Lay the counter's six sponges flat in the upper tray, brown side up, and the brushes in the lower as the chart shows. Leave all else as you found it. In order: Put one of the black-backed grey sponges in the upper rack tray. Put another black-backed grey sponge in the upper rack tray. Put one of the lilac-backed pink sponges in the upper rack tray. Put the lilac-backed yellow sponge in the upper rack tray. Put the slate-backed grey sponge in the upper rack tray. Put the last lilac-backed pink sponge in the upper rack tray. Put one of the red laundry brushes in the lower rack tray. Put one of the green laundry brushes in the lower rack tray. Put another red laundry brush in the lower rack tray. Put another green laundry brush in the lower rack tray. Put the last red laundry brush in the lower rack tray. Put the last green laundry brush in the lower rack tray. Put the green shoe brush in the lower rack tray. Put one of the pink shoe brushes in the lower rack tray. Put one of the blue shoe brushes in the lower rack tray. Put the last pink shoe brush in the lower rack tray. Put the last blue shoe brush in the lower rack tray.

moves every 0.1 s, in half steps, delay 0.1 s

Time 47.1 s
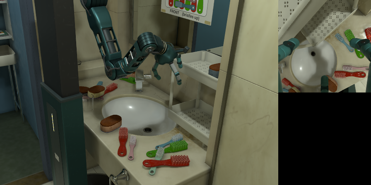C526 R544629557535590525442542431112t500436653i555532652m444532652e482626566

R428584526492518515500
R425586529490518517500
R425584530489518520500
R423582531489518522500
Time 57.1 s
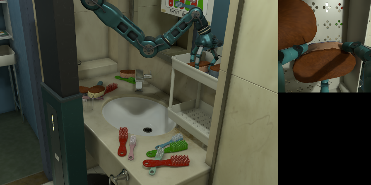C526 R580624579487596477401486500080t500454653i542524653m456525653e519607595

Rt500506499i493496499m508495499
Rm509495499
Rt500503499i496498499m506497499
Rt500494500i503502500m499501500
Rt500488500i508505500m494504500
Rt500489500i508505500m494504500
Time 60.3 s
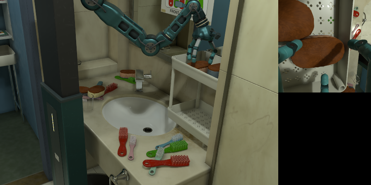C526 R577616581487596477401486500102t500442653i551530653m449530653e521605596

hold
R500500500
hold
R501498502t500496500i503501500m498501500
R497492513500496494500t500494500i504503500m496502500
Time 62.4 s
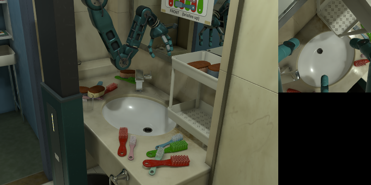C526 R539627632531594487440508421111t500436653i555532653m445532653e484631612

R415568552494452522500
R412568551494452524500
R412566549492452525500
R409566545492450525500
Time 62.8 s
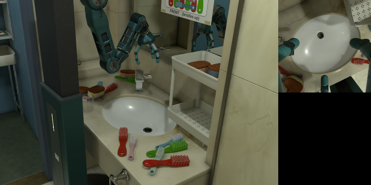C526 R519641644518598490471496404111t500436653i555532653m445532653e471635609

R406564544494448524500
R404562542496446524500
R404562542498446523500
R403562541500446523500
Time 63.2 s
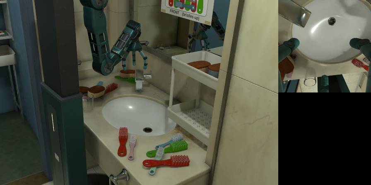C526 R499655653506599489512489401111t500436653i555532653m445532653e462636605

R403562539502446522500
R400560537506448521500
R400560535507448519500
R399560533509448518500
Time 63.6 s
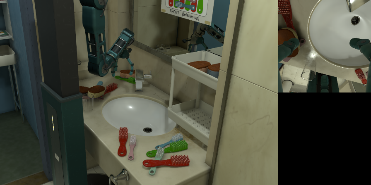C526 R477669661495599490551494414111t500436653i555532653m445532653e456637601

R399558531511450518500
R404554528514454515500
R414548525514458513500
R433536520511468511500
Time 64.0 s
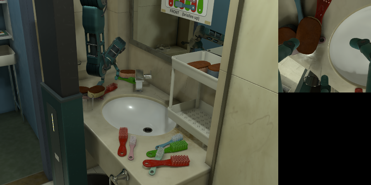C526 R455681668487599494578507438111t500436653i555532653m445532653e454637599

R454524514508480508500
R476514511505490505500
hold
R501500502502500501500
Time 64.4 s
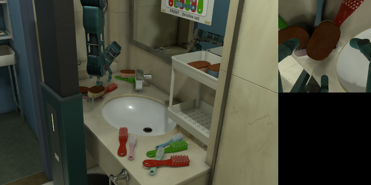C526 R446686670483598497586513450111t500436653i555532653m445532653e454637600

hold
R500502500
R493518498503500497500
R487538497508502492500
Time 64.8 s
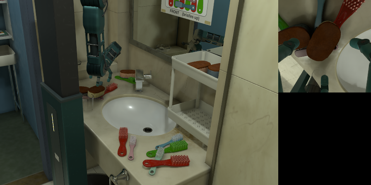C526 R446686671483598498585514450111t500436653i555532653m445532653e454637599

R486552495506502492500
R493554498
R498550499502500499500
R500538500
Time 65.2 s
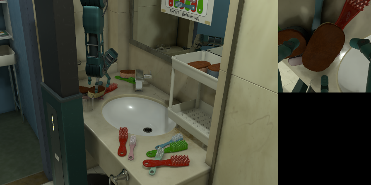C526 R444697670487599501586512450111t500436653i555532653m445532653e454637596

R500522500
hold
R500500500
hold
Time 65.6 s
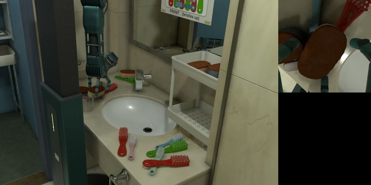C526 R444701670487599502586512450111t500436653i555532653m445532653e454637596

Rt500504500i499499500m501499500
Rt500510500i494497500m506497500
Rt500513500i490494500m509495500
Ri490494500m510494500
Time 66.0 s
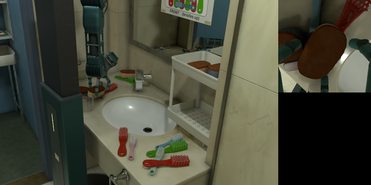C526 R444701670487599502586512450102t500442653i552530653m448530653e454637596

Ri490495500m509495500
Rt500503500i496498500m504498500
Rt500504500i496498500m504498500
Ri496498500m504498500
Rt500504500
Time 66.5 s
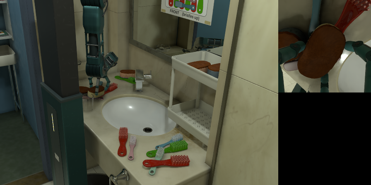C526 R444701670487599502586512450087t500449653i545526653m454526653e454637596

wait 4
Rt500504499i495497499m505497499
Rt500509498i489494498m511494498
Rt500513498i484491497m516491497
R500498500t500513498i484491497m516491497
R500484500m513493498
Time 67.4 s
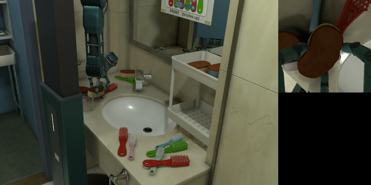C526 R444701670487599502586512450074t500455652i538522652m460523652e454637596

R502466499i492495499m509495499
R508446498500504500500t500506500i495497500m506497500
R517428495499508502500t500505500i497498500m504498500
R544418488498518507500t500504500i497498500m503498500
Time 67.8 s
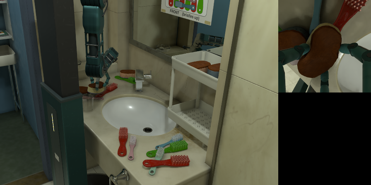C526 R445692670487599502585513448069t500457652i536521652m462522652e453637595

R571416481496528509500t500503500i497499500m503498500
R587420477496536509500i498499500m503498500
R594426473498538509500
R596432470500540508500t500503499m504498499
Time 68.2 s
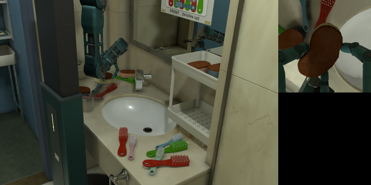C526 R460674665480598505570517431074t500456653i539522653m459523653e452637595

R597434470502540508500i497498499
R599434467505540505500m504498499
R600434463507542502500
R597434461508542500500
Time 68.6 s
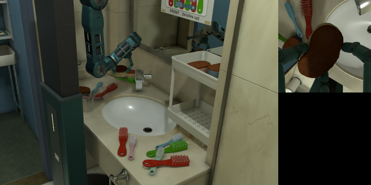C526 R481660658478596515546524414077t500455653i540523653m458524653e454637598

R597434459510542497500
R596434458510540497500t500504500
R595434454512538497500
R593434452513538494500
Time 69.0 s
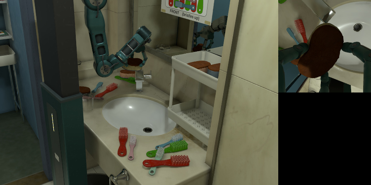C526 R502645650485595528518531407077t500454653i540523653m458524653e462637601

R590434449511536493500m504498500
R587432446510532491500
R584430442508530492500
R581432439506528492500
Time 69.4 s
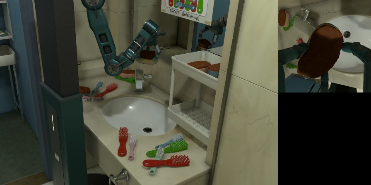C526 R521630638499592539496539408078t500454653i540523653m457525653e476634599

R578432437504526491500
R577434434502524491500
R573436433500524492500
R566444437500524494500
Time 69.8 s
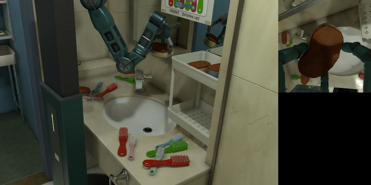C526 R539616624512591541481542411078t500454653i540523653m457525653e492628592

R559452441499522496500
R553462444498520499500
R551470445496520501500
R554478440495522503500
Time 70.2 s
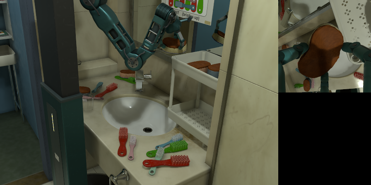C526 R552606611520591537467542415078t500454653i540523653m457525653e503620584

R560482430495526505500
R566484420494530508500
R569486411492532510500
R570486405489534513500
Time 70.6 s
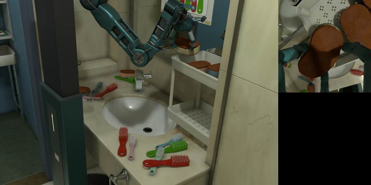C526 R565602595521593530449536422078t500454653i540523653m457525653e511612577

R571488402486534516500
R569490401480534518500
R562492400474532519500
R553494403470528520500
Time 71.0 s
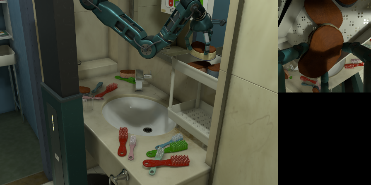C526 R580600573514598514427520435078t500454653i540523653m457525653e519600570

R541498412468524521500
R526506435472516518500
R516512458479510514500
R507510479488504508500
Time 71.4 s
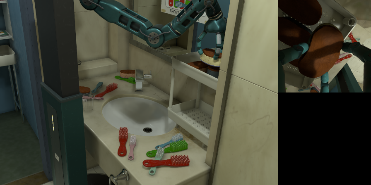C526 R587600555499600494417495445078t500454653i540523653m457525653e526586568

R503504495
hold
hold
R504510491492506502500
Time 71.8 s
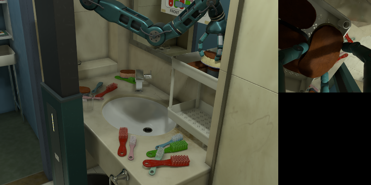C526 R588601554497599490416492446078t500454653i540523653m457525653e527584569

R507522481485510506500
R507536486487508506500
R506546492
R501548498
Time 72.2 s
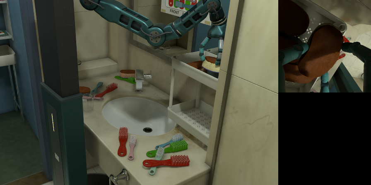C526 R589607550493598483414485452078t500454653i540523653m457525653e528585570

R499542498
R496536501
R493530506
R492518515
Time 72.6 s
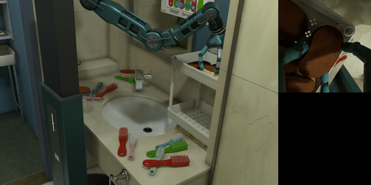C526 R588616550493598483414485452078t500454653i540523653m457525653e525591571

R491508519
R493510514
R495516505
R498512501
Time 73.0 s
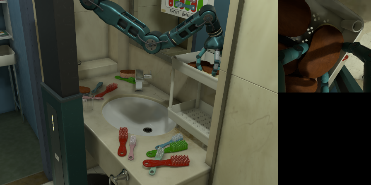C526 R587619553493598483414485451078t500454653i540523653m457525653e524595573

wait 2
R500500500
Ri496498499
Rt500500499i500500499m502499500
Rt500493500i506503500m496502500
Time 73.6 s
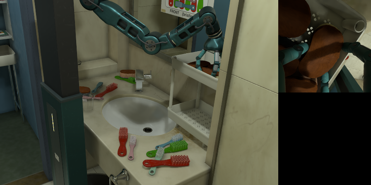C526 R587620553493598483414485451078t500454653i540523653m457525653e523596573

Rt500488500i509505500m493504500
Rt500490500i508505500m493504499
R501500502t500493499m495503499
Rt500498500i505503500
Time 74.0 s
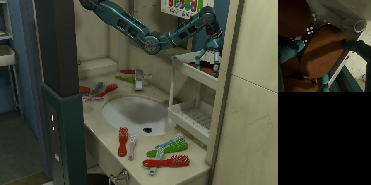C526 R587620553493598483414485451095t500443653i547527653m451528653e523596573

Rm499500500
Ri504502500
hold
Ri503502499
R502500499
hold
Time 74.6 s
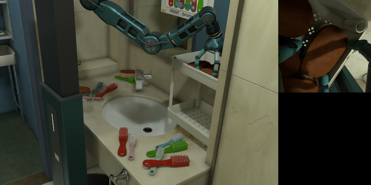C526 R587620554493598483414485451102t500441653i552530652m449530652e523596574

R501500502
R501496502i501501500
R501482502
R500466500i499499500
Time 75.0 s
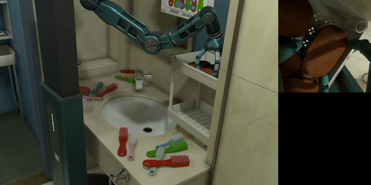C526 R587619554493598483414485451103t500441653i553531652m449530652e523595574

R500454500
R500452500
R500468500i499499501
hold
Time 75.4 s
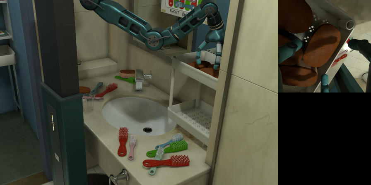C526 R588610554493598483414485451102t500441653i552530652m449530652e526591573

hold
hold
R502500516495490497500t500495500i504503500m496503500
R504498532492476492500
R506498546488464487500
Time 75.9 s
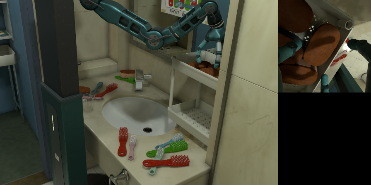C526 R588610555494598481415485449103t500440653i552530653m448530653e526590573

R509496556485458483500
R508496560483454482500
R508496560483454482500
R508498560487456481500
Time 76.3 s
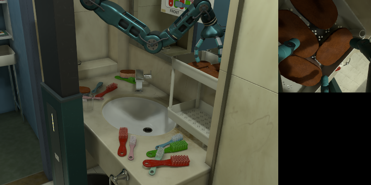C526 R590609566513595472432488427111t500436653i555532653m445532653e524597581

R505496559489460482500
R504496561489462482500
R505494563489462482500
R502494570493460483500
